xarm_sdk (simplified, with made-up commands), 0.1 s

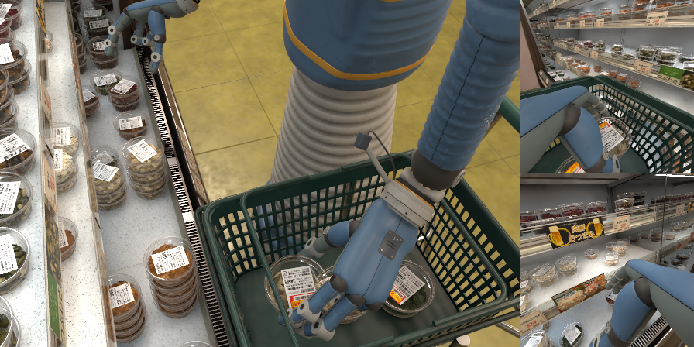R 602 -237 285, 51 43 -75, 68 -73 5, 129, tips 27 -3 198, 41 152 200, 11 152 200, -18 64 106. L 446 683 373, 52 -30 -80, -52 -85 -2, 103, tips 26 -12 198, 42 -144 200, 11 -136 200, -18 -69 90. Camera 662 1058 1161, -22 -62 -75, -94 34 0
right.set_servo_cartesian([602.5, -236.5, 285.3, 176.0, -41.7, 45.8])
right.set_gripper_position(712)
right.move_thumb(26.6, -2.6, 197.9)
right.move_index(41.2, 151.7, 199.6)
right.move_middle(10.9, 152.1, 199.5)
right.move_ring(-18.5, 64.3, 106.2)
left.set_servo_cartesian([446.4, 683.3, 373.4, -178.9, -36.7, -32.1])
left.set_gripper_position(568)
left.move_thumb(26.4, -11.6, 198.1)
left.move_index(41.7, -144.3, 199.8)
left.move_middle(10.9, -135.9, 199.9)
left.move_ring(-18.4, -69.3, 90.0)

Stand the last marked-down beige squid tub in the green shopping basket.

right.set_servo_cartesian([602.5, -236.3, 285.2, 176.1, -41.8, 45.8])
right.move_thumb(26.7, -3.2, 197.9)
right.move_index(41.2, 151.5, 199.7)
right.move_middle(10.8, 153.0, 199.4)
right.move_ring(-18.5, 64.2, 106.3)
left.set_servo_cartesian([472.6, 680.3, 322.7, -177.7, -34.4, -31.3])
left.set_gripper_position(485)
left.move_thumb(26.7, -18.7, 198.2)
left.move_index(41.4, -141.6, 200.7)
left.move_middle(11.0, -132.1, 199.2)
left.move_ring(-18.4, -69.3, 89.9)
